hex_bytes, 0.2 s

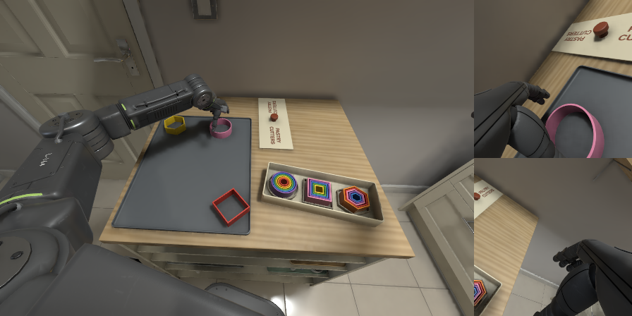R 409 208 223, 0 100 0, 32 0 95, 81, tips 13 -10 103, 18 89 104, 3 90 105, -11 90 102, -24 88 86. L -64 471 568, 0 100 0, -38 0 -93, 81, tips 11 15 101, 19 -99 100, 3 -100 104, -8 -34 55, -18 -33 50. Base. Head 18 51. Camera 529, 0 77 63, 100 0 0

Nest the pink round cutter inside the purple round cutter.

8008008008008008000008008008008008008008008008008008008008008008007F88008A4800800800000800800800800800800800800800800800800800800800800800800800800
